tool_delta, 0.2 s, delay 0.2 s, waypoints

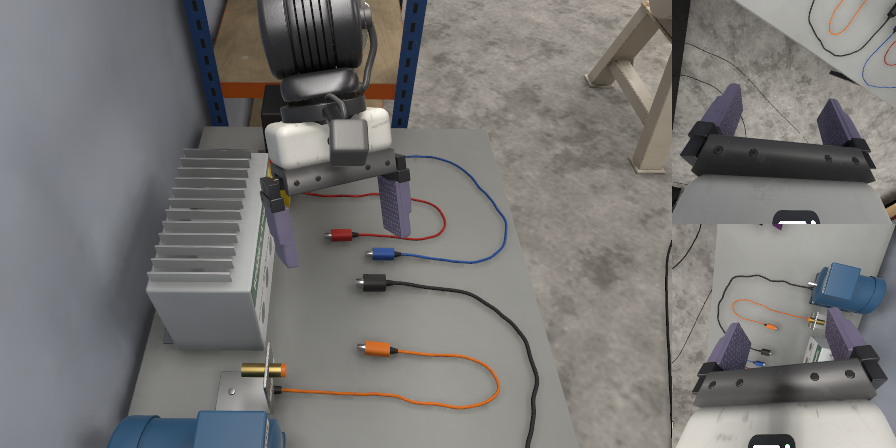R 10 344 269, 16 83 -54, -93 -6 -36, 94. L 457 259 143, -30 95 -11, -32 1 95, 94. Camera 1569, 1 78 63, 100 -1 0

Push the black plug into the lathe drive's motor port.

R504495502502503500500
